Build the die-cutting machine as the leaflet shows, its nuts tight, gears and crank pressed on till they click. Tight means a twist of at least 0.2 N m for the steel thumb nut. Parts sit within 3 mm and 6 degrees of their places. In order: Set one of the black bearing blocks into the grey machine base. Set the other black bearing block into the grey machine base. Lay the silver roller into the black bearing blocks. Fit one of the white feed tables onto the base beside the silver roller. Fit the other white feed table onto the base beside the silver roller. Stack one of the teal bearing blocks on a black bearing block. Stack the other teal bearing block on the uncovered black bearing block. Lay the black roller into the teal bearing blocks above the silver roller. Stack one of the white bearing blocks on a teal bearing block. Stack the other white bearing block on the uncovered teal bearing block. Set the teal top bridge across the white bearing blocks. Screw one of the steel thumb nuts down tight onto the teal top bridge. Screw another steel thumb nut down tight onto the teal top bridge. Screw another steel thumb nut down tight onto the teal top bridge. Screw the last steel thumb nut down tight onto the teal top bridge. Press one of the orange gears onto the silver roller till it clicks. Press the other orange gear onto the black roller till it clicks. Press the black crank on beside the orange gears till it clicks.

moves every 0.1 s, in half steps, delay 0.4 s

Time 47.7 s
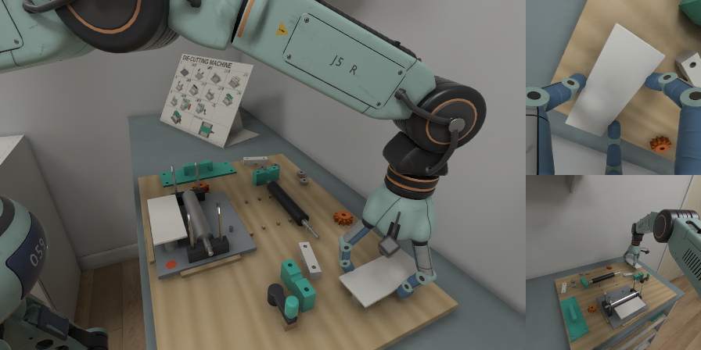C529 R549585328500600500453500588077t500456648i541525647m459525646e467497332

R483462511500512500500
R468462519500522500500
R455474528500532500500
R449484532500536500500
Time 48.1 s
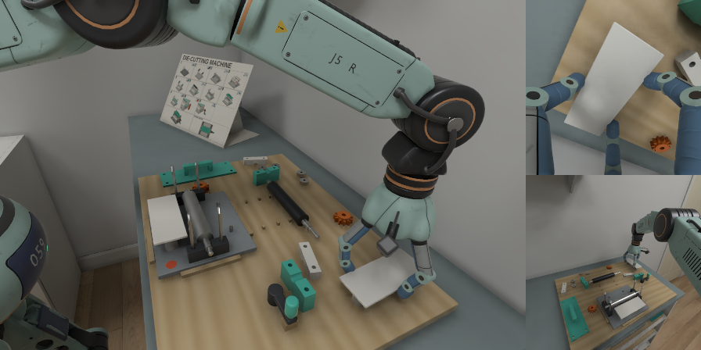C529 R549585328500600500454500589076t500455648i540523646m459523647e466496332

R449490532500536502500
R449494532500538502500
R449498532500538502500
R449498532500538500500
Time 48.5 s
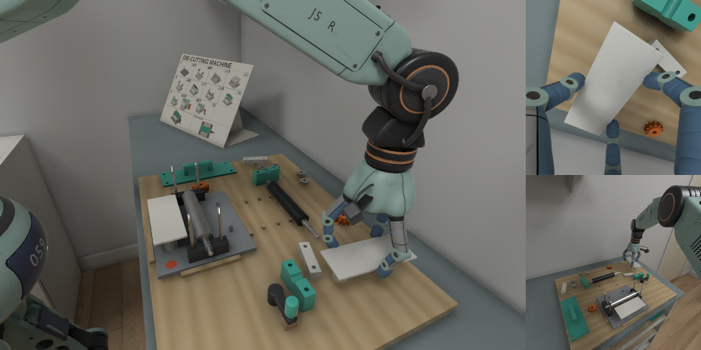C529 R541578333501600500471500596076t500455648i541523646m459523647e462483334

R449498534500538500500
R449498534500538502500
R449498532500536502500
R451498532500536502500
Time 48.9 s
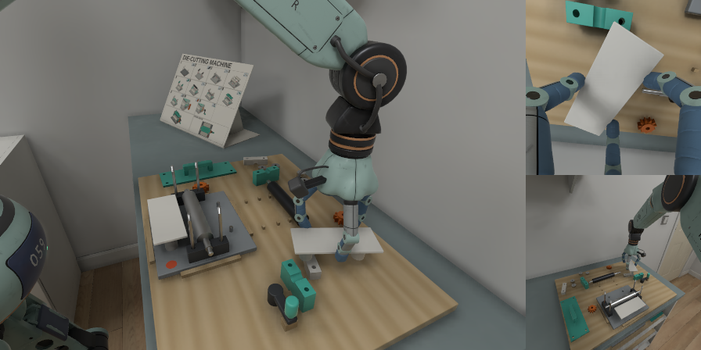C529 R532577339500600499496501600076t500455648i541523646m459523647e456472338

R449498532500538500500
R449500532500538500500
R449498532500538502500
R449498532500538502500
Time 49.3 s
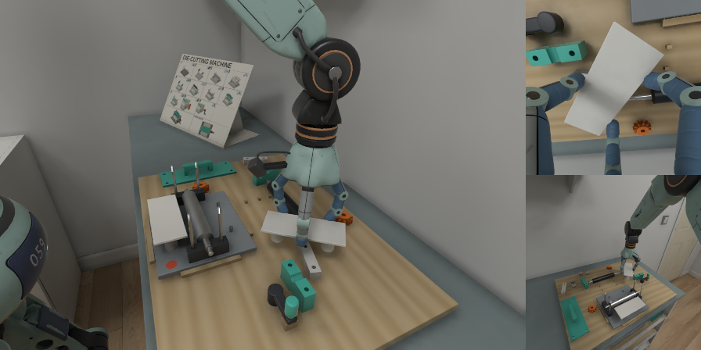C529 R521577346500600499523501597076t500455648i541523646m459523647e450464342

R449498532500536500500
R447500531500536500500
R449498532500538502500
R451498532500538502500
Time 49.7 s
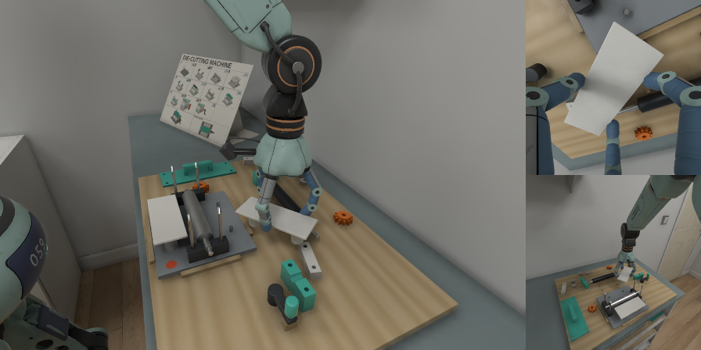C529 R508577354500600499553501585076t500455648i541523646m459523647e444458345

R449500530500538502500
R451502530500534500500
R455504526502532500500
R468504521502524502500
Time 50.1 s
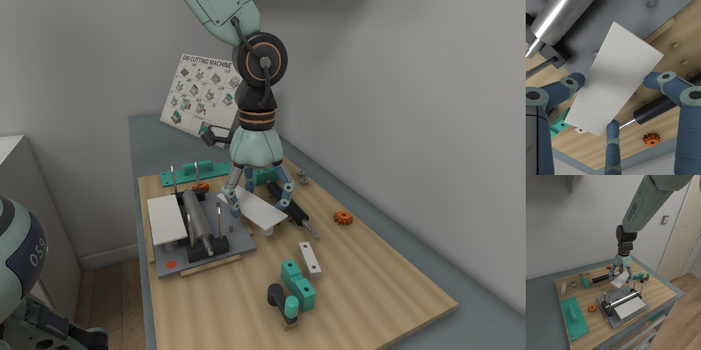C529 R497576361499600499575502567076t500455648i541523646m459523647e439453349

R477504514500518502500
R489502507
R496500502
hold
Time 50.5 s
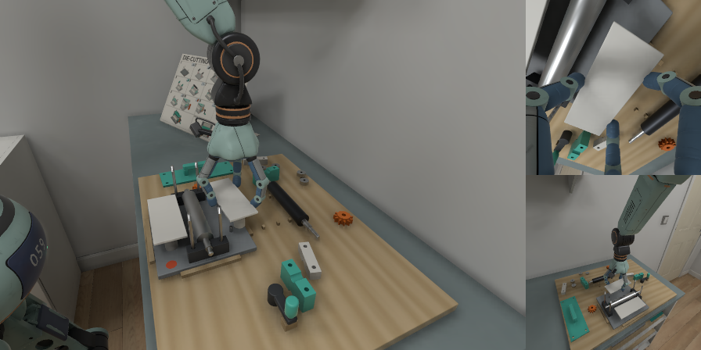C529 R487577367499600499589501546076t500455648i541523646m459523647e434449351

hold
hold
R500504500500500502500
R500510500
R502510500500500502500
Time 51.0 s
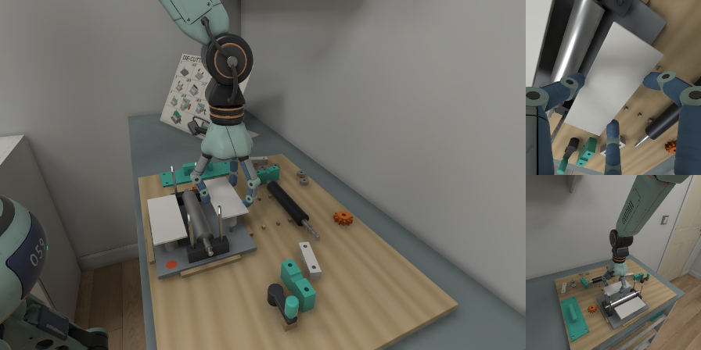C529 R485577368498600499591502541076t500455648i541523646m459523647e433449352

R502506500
R500504500
R500506500
R500510500
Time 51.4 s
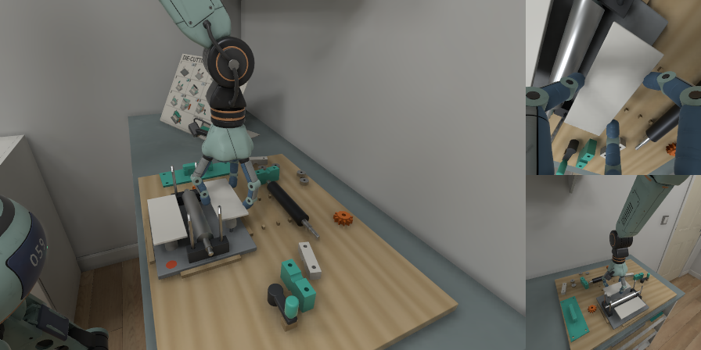C529 R485579368497600499591503541076t500455648i541523646m459523647e433449353

R500510500
R500508500
R498508500
R500506500
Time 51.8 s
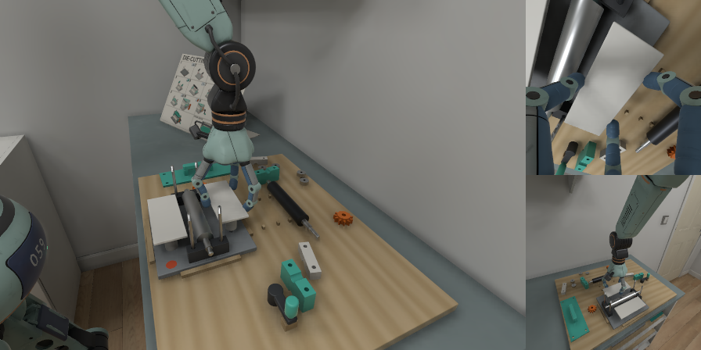C529 R485580368497600499591503541076t500455648i541523646m459523647e434450353

R500504500
hold
hold
R500498500t500506499i500501500m500501500
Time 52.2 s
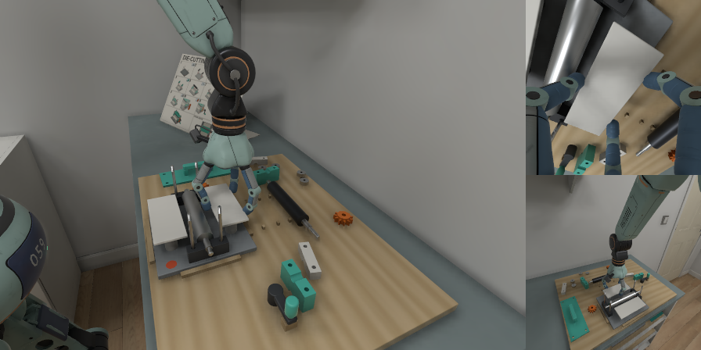C529 R485582368497600499591503541076t500455648i541523646m459523647e436451353

Rt500503500
R500496500t500499500i501500500m499500500
R500496500t500497500i502500500m498500500
R500490500t500495500i504501500m496501500
R500484500t500491499i506503500m494503500
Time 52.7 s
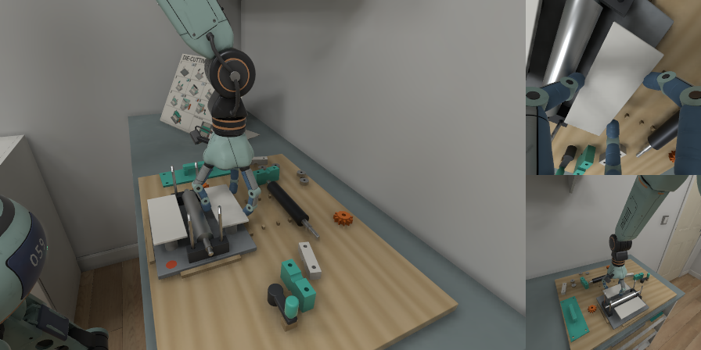C529 R485582368497600499591503541076t500455648i541523646m459523647e436452353

R500478500t500494499i503502500m497502500
R500476500t500497499
R500478500t500501499
R500484500
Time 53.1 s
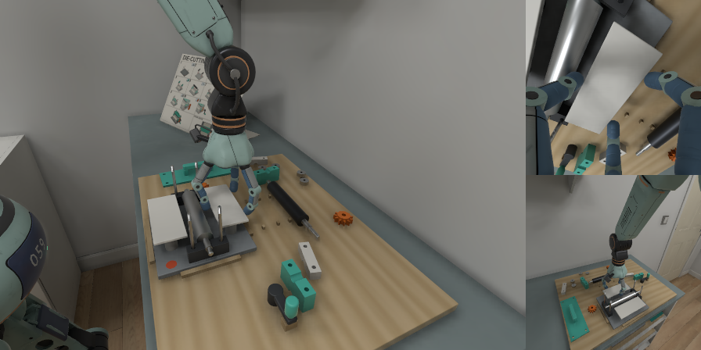C529 R485581368497600499591503541081t500452648i542524646m458524647e435451353

hold
R500498500
hold
hold
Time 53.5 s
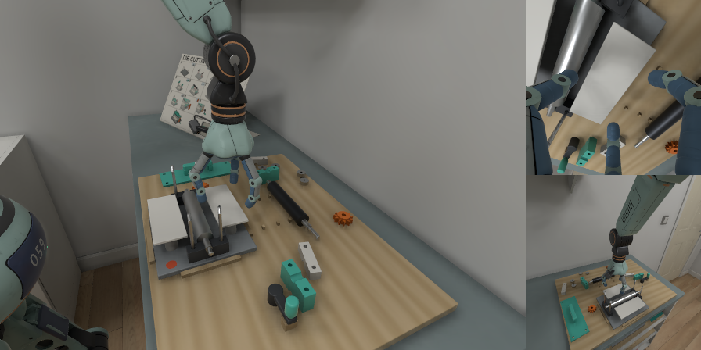C529 R485576368497600499591503541090t500447647i546526646m454526647e432448352

R505486510500512500500t500512500i489494500m510494500
R512474525500524500500
R522484544500542500500t500512500i489494500m510494500
R529504561500560498500t500512500i490494500m511494500
R534514569500568498500t500512500i490494500m511494500
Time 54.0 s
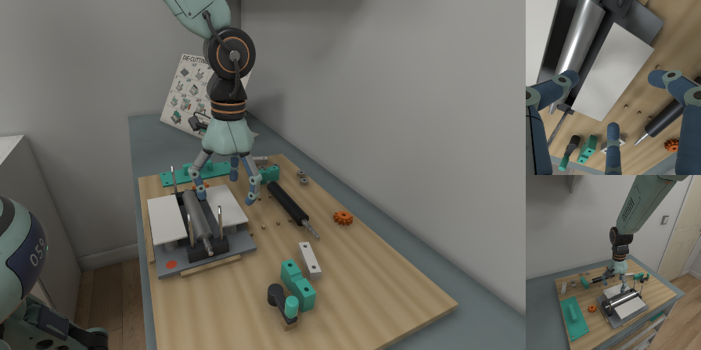C529 R485575368497600499591503541089t500448647i546526646m454526647e432448352

R534516569500570498500t500503499i497498499m504498499
R534516569500572498500t500506498i492495498m508495497
R534516569500570498500t500502500i499499500m502499500
R534516571500570498500t500506499i495497499m506497499
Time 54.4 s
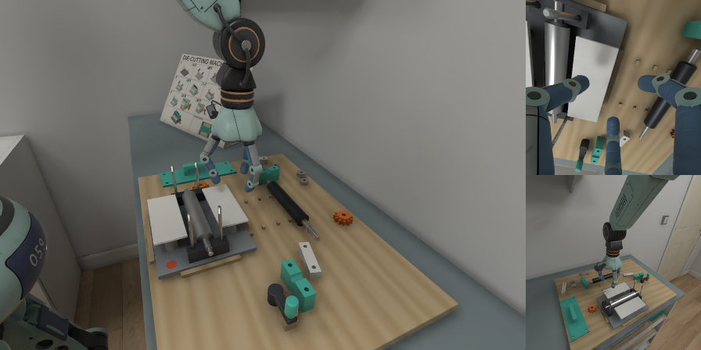C529 R489573377497600499599503512062t500462647i534520647m465520647e433450356

R534514569500570498500t500507498i493496498m508496498
R532514563500564498500t500501500i499500500m501500500
R529512557500558498500t500502500i496498500m503498500
R522510544500546498500t500496502i503502502m496502502
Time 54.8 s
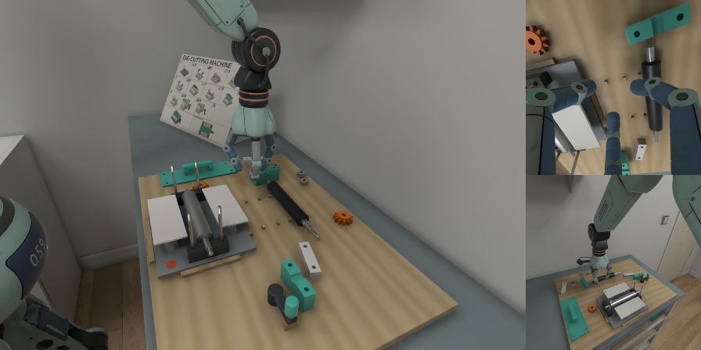C529 R497576392498600500592502461044t500470646i526515645m474515645e438458363

R513506529500530498500
R507502515500516498500
hold
hold
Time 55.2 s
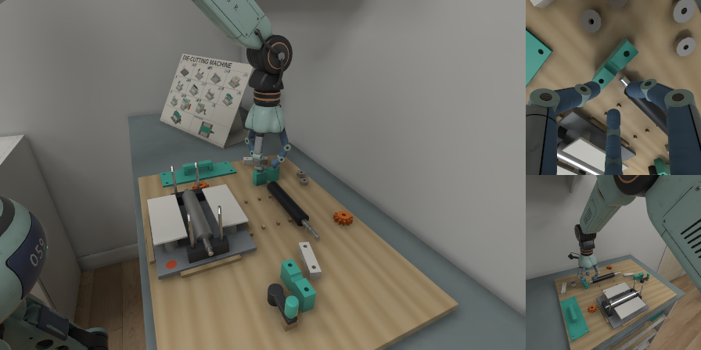C529 R504579406499600499563500422036t500474645i523513645m478513645e443467371

hold
hold
R500514500
R500526500
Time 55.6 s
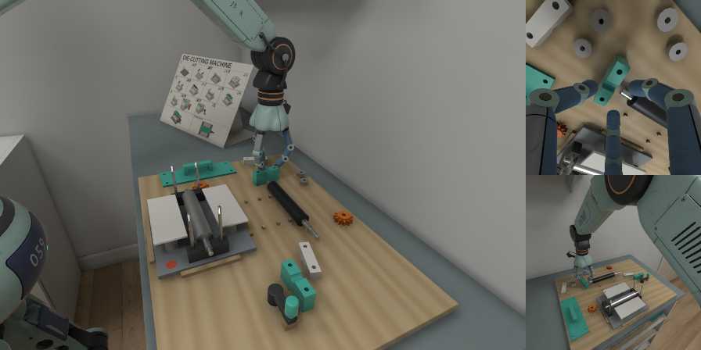C529 R506580410500600499551500414041t500471647i525514646m476514646e444470373

R502530500
R502528500
R500524500
R500516500
R500508500
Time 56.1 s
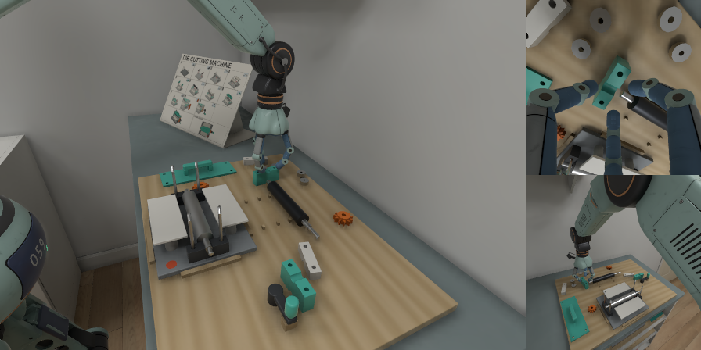C529 R506583410500600499551500414041t500471647i525514646m475514646e444471374

hold
R500500500502500500500
hold
hold
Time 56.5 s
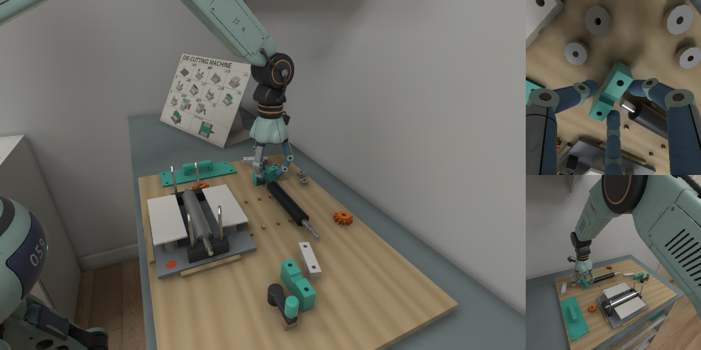C529 R506587410500600499551500414041t500471647i525514646m475514646e446474374

Rt500505501i496498500m504497500
Rt500506501
Ri496497500m505497500
Rt500506500i497498500
